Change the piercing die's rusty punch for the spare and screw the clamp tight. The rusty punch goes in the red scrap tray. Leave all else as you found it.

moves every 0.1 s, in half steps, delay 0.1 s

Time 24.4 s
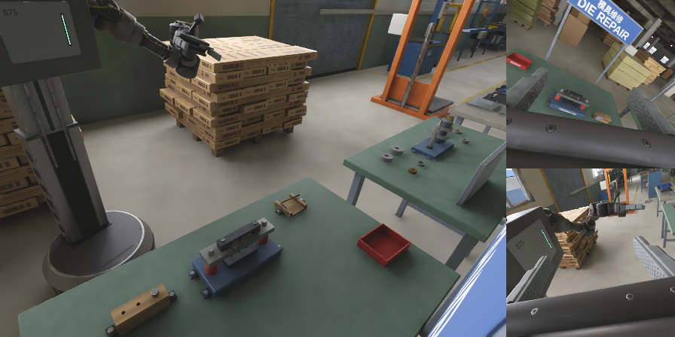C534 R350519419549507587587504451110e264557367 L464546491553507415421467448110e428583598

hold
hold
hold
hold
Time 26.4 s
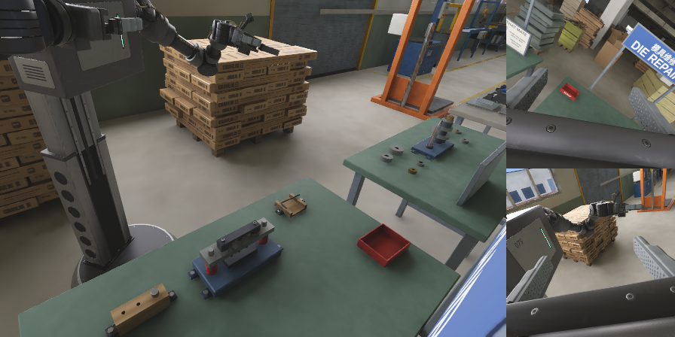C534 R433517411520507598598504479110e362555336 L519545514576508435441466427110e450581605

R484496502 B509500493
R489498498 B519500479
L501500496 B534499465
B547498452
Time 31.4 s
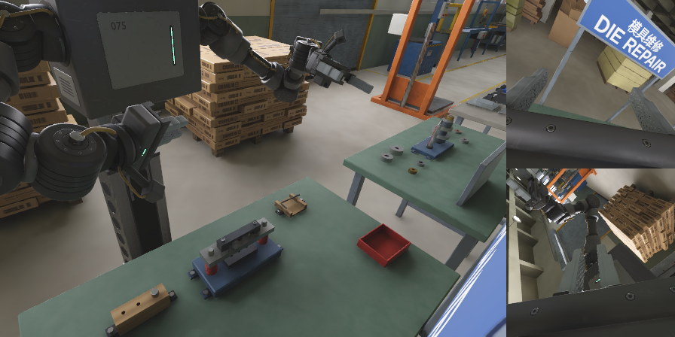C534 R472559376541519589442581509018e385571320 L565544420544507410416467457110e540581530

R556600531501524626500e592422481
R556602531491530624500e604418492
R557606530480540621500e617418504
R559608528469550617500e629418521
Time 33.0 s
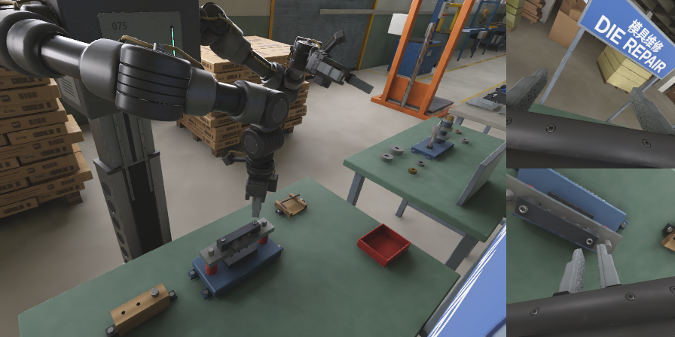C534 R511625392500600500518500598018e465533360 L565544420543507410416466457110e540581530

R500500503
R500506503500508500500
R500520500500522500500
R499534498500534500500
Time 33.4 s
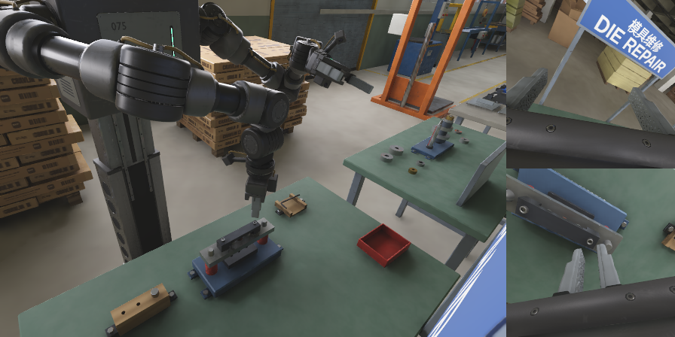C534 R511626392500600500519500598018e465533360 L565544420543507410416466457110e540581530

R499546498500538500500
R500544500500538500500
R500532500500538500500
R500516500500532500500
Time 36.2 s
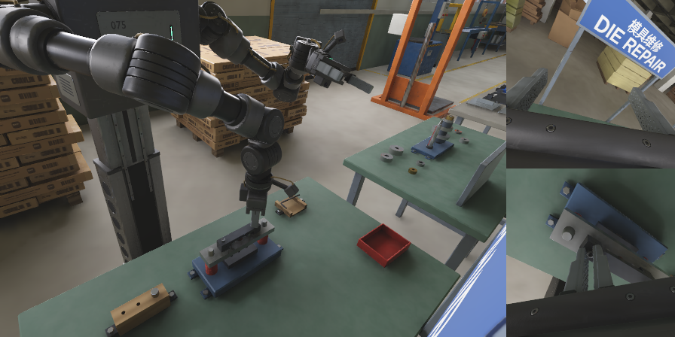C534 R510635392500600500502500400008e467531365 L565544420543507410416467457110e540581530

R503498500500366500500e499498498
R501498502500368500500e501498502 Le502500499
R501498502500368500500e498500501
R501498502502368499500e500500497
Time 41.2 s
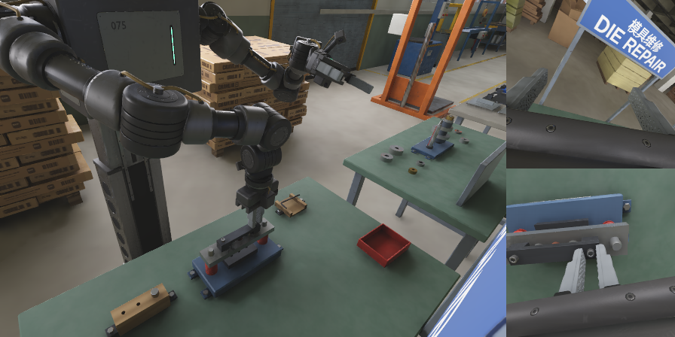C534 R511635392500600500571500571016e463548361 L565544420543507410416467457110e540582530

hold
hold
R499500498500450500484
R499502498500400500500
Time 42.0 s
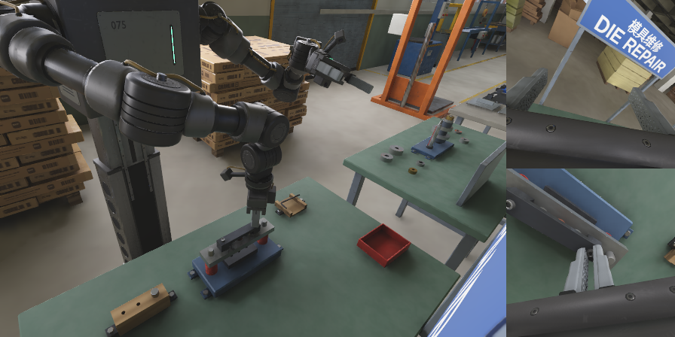C534 R511635392500600500495500600009e464543361 L565544420543507410416467457110e540582530

R499500498500362500500
R499500498497364500500
R499498498497362500500
R499498498499362498500
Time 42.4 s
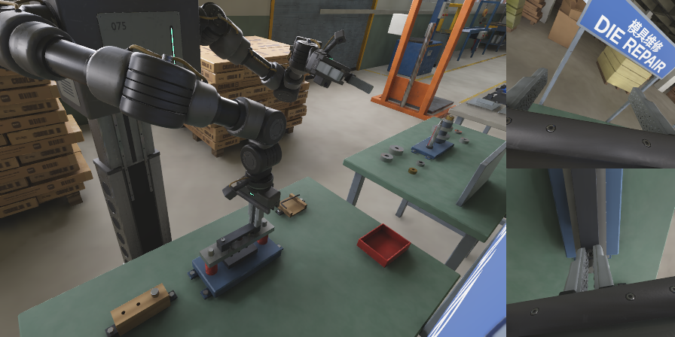C534 R511635392500600500419500558009e466536362 L565544420543507410416467457110e540582530

R499498498500364500500
R500498497500364500500e504484507
R500498497499362498500e504496502
R500498497499364498500e497502497
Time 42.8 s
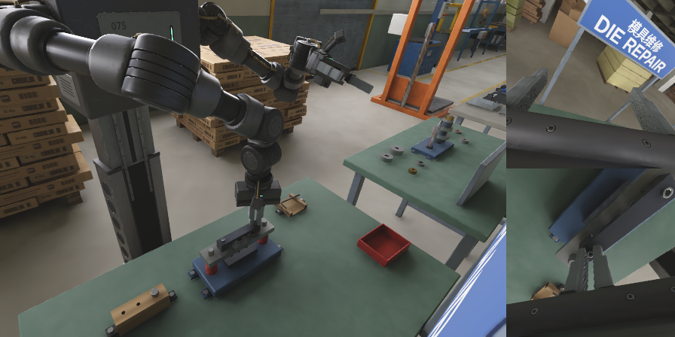C534 R511635392500600501404500473009e467531365 L565544420543507410416466457110e540582530

R500498497499364498500e503498500
R500498497500364500500e504498502
R500498500500364500500e501500502
R500498500500362500500e501500502
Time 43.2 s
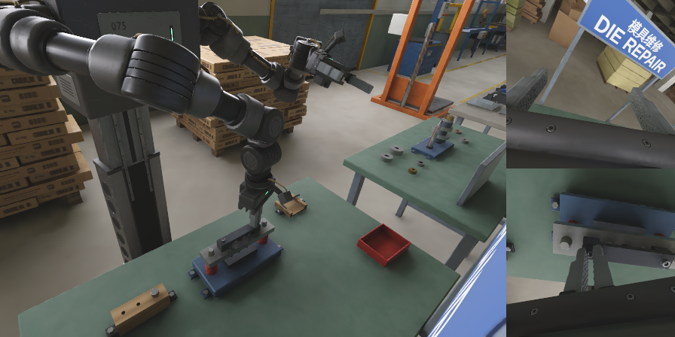C534 R510635392500600500461500408009e467531365 L565544420543507410416466457110e540582530

R500498500499362498500e501496502
R502498499499364498500e498496501
R500498500500362500500e499504498
R500498500500362500500e497502497
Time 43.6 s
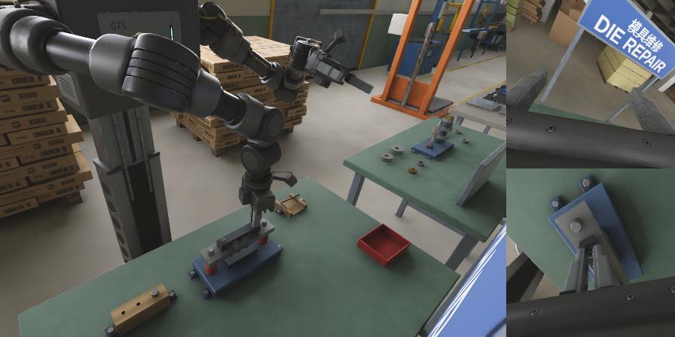C534 R510635392500600500548500412009e467531365 L565544420543507410416467457110e540582530

R500498500500362500500e497502497
R500498500502364499500e499492498
R500498500500364500500e500498500
R500498500500364500500
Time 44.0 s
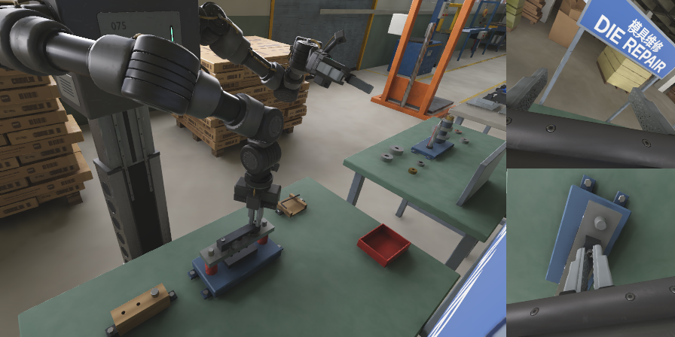C534 R511635392500600500599500483008e467531365 L565544420543507410416466457110e540582530

R500498500500364500500
R500498500500372500500
R500498500500414500500
R500498500500460500500
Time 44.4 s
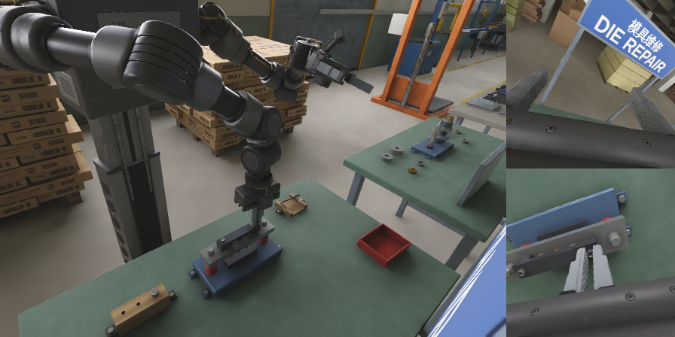C534 R511635392500600500578500563008e468527367 L565544420543507410416467457110e540581530

hold
hold
hold
R500498500500550500510
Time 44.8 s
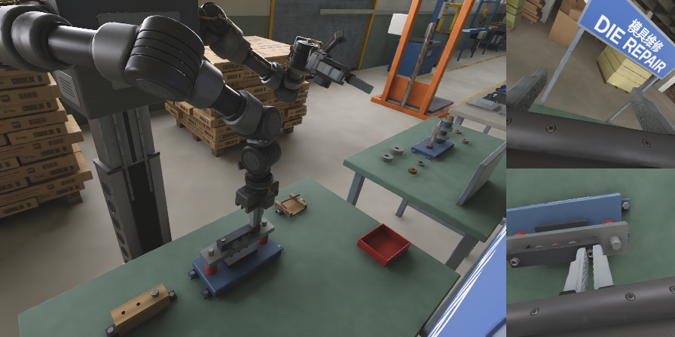C534 R511635392500600500572500570008e468526368 L565544420543507410416467457110e540582530

R500498500500600500507
R500498500500632500500
R499500498500636500500
R497502500500638500500
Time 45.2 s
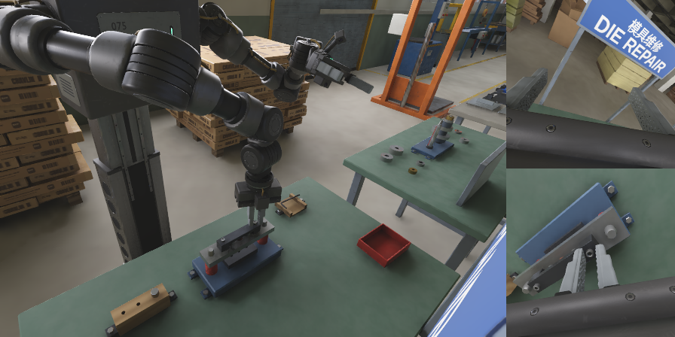C534 R511635392500600500599500516015e467530365 L565544420543507410416467457110e540581530

R497500500500638500500
R500500500500636500500
R500500500500638500500
R500500500500638500500
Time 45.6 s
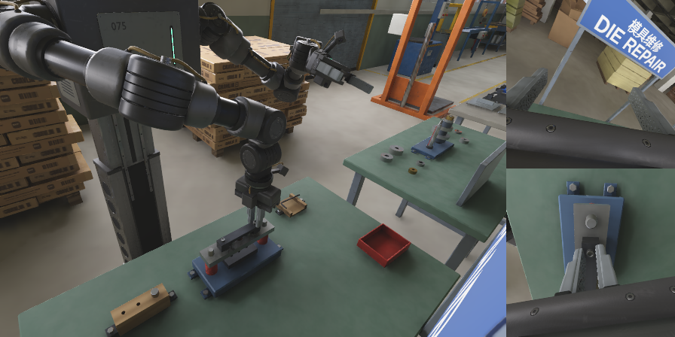C534 R511635392500600500574500433015e465537362 L565544420543507410416466457110e540581530

R499500498500638500500
R500500500500638500500e497518500
R498502501500636500500e503502503
R500500500500636500500e501498502
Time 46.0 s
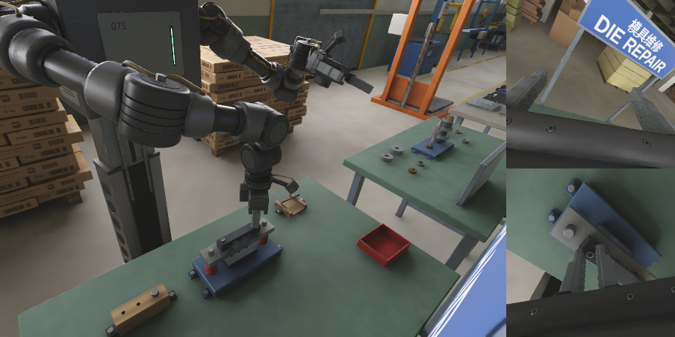C534 R511635392500600500493500400015e464543361 L565544420543507410416467457110e540581530

R500500500500638500500e501500502
R500498500500638500500e497500500
R499500498500636500500e501500502
R500500500500636500500e497500500
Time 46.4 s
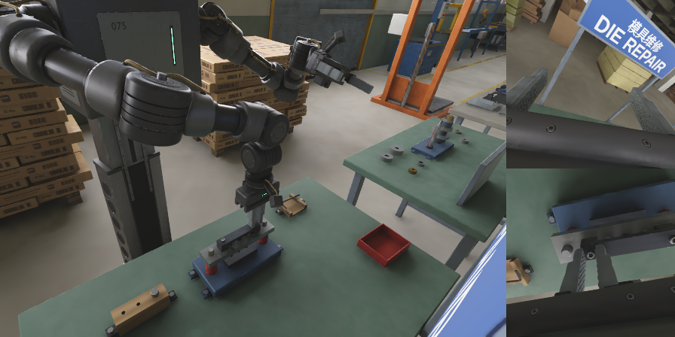C534 R511635392500600500417500444015e464543361 L565544420543507410416466457110e540581530

R500500500500638500500e501498502
R500498500500638500500e500502500
R498500501500638500500e500502500
R498500501500638500500e500498500
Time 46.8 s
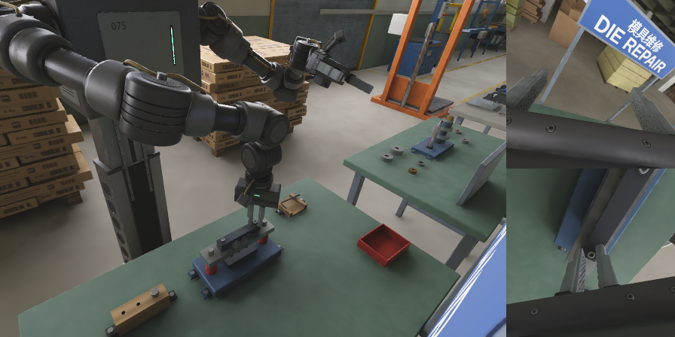C534 R511635392500600500404500529015e464543361 L565544420543507410416466457110e540582530

R499500498500636500500e500498500
R499500498500638500500e500500500
R500500500502636499500e497500497
R500500500500638500500e496506498
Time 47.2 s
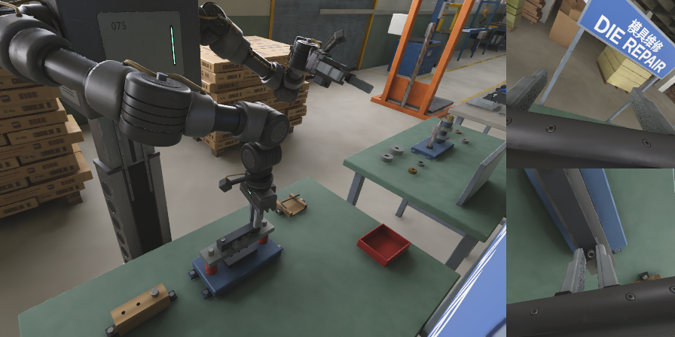C534 R511635392500600500463500593015e464543361 L565544420543507410416467457110e540581530

R500498500500638500500
R500500500500636500500
R498500501500628500500e493526498
R499500498500588500500
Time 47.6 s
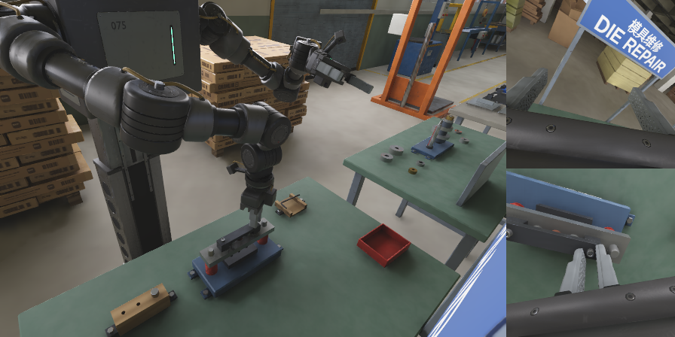C534 R511635392500600500549500587015e463546361 L565544420543507410416466457110e540582530

hold
hold
hold
hold
hold
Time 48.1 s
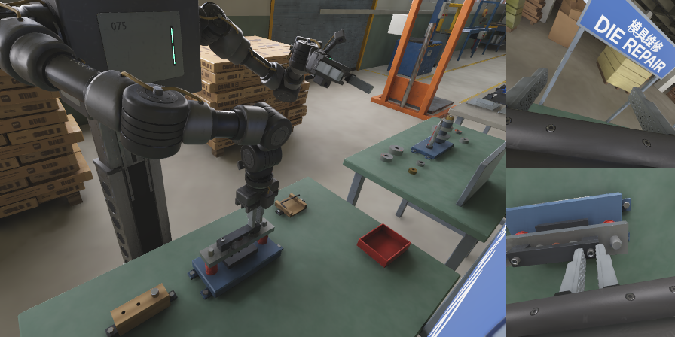C534 R511635392500600500571500570015e463548361 L565544420543507410416467457110e540581530

R500500500
R500502500
hold
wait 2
R500500500500450500484
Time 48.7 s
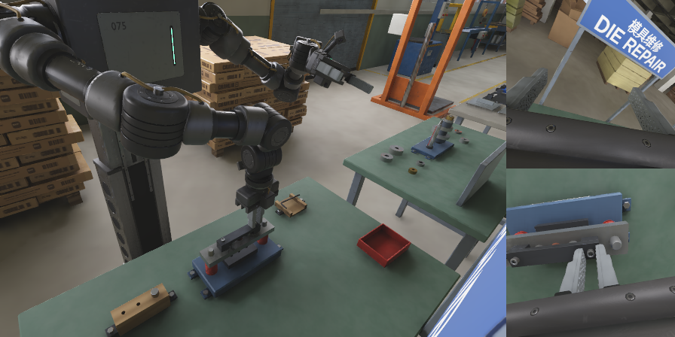C534 R511635392500600500571500570015e463548361 L565544420543507410416466457110e540581530

R500498500500402500500
R500498500500368500500
R497498500500364500500e510464502
R497498500500362500500
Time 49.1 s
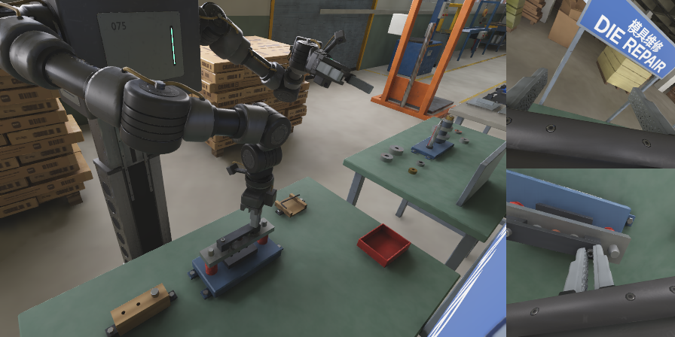C534 R511635392500600500528500596009e464545361 L565544420543507410416466457110e540581530

R499498498500360500500
R499498498500364500500
R497498497500362500500e512460511
R497498497500364500500
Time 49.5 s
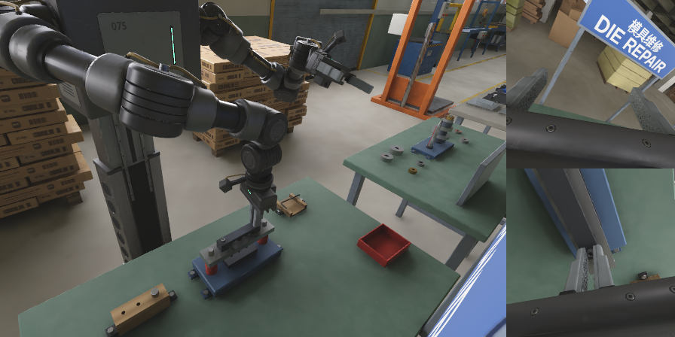C534 R511635392500600501443500582009e465539362 L565544420543507410416466457110e540582530

R497498497497364500500
R497498497497364500500
R499498496497362500500e508480512
R500498497500364500500e504492505
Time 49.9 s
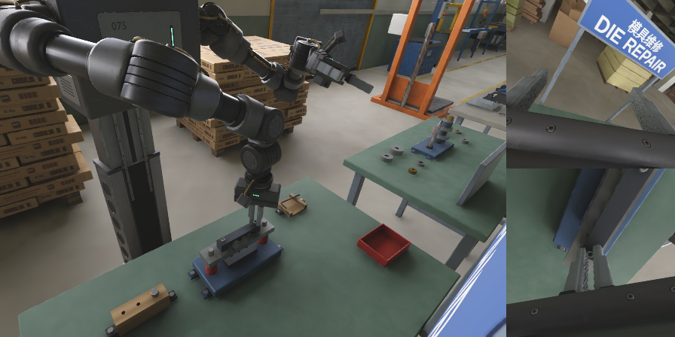C534 R511635392500600500400500506009e467532364 L565544420543507410416466457110e540581530

R500498497500362500500e501498502
R500498497500362500500e497500500
R500498497499364498500e500504497
R500498497499364498500e500502497
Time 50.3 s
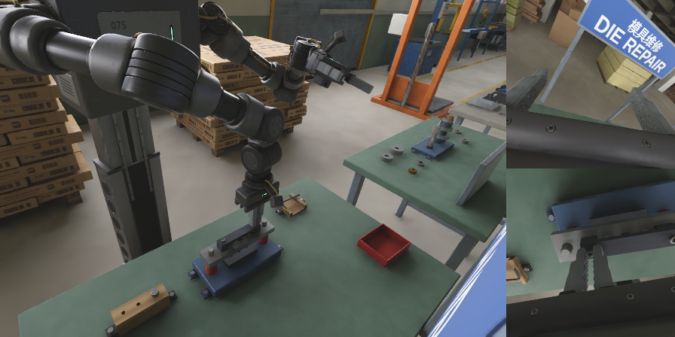C534 R510635392500600500433500426009e467531365 L565544420543507410416467457110e540581530

R502498499499362498500e500498500
R502498499500362500500e501498502
R502498499500364500500e500500500
R500498500500362500500e501496502
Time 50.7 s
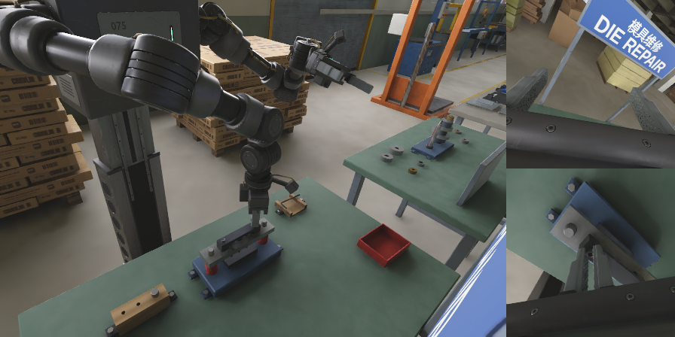C534 R510635392500600500516500401009e467531365 L565544420543507410416466457110e540581530

R500498500502364499500e500496497
R500498500500362500500e501496502
R500498500500364500500e500500500
R500498500500362500500
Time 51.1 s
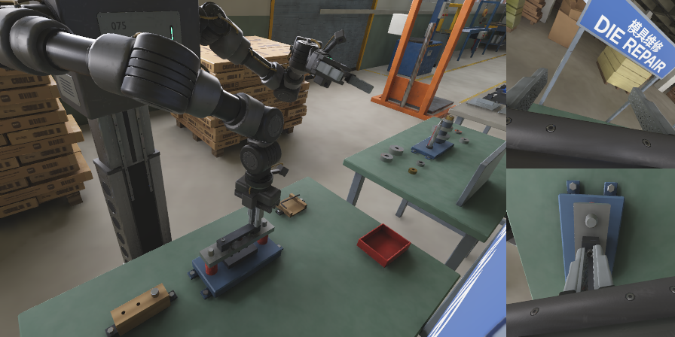C534 R510635392500600500587500451009e467531365 L565544420543507410416467457110e540581530

R500498500500364500500
R500498500500362500500
R498498501500370500500
R498498501500412500500
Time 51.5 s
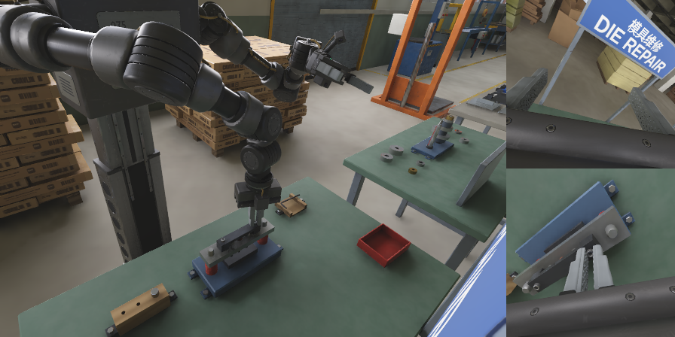C534 R511635392500600500593500537009e468527367 L565544420543507410416467457110e540582530

hold
R497498500500492500500
hold
hold
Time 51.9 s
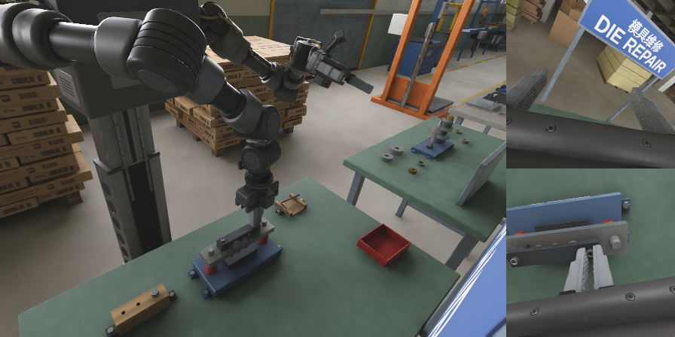C534 R511635392500600500571500570009e469524369 L565544420543507410416466457110e540582530

R498498501500550500510
R498498501500600500507
R500498500501634502500
R500498500501638502500
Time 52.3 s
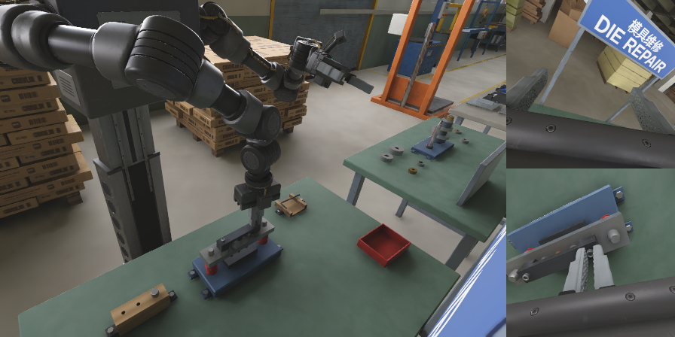C534 R511635392500600500593500537015e468526368 L565544420543507410416466457110e540581530

R499502498500640500500
R499502498500638500500
R500500500500636500500
R500500500500638500500
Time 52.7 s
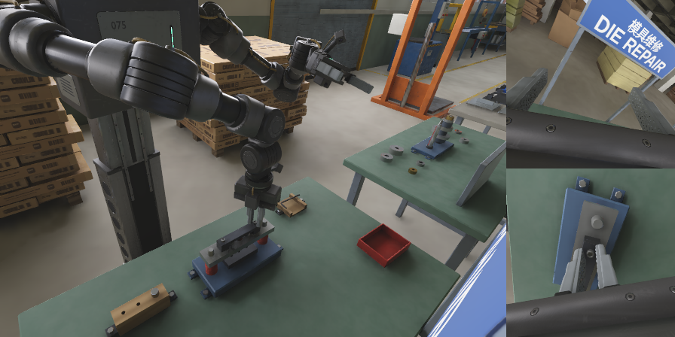C534 R510635392500600500587500450016e466533364 L565544420543507410416466457110e540581530

R498500501500638500500
R499500498500636500500
R499500498500636500500
R500500500500636500500e499518498
